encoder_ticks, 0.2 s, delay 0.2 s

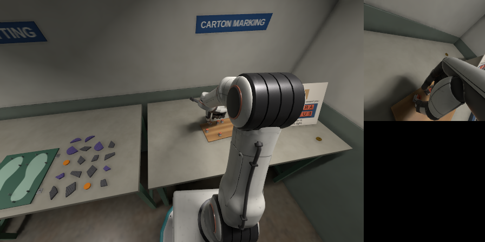R joints 0 17 117 -68 36 85, 633 -86 63, 1 -1 -100, 70 -72 2, 17, tips 22 39 176, 22 93 178, 9 62 104, -14 58 93, -30 56 84. Torso joints 463. Base. Camera 21 153 729, 67 -3 -74, -5 -100 0
2051,2240,3384,1271,2454,3011,17,22,39,176,22,93,178,9,62,104,-14,58,93,-30,56,84,463,0,0,2048

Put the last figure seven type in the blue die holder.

2050,2255,3390,1240,2443,3054,12,21,43,176,22,87,178,9,62,105,-15,57,93,-30,56,85,463,0,0,2048
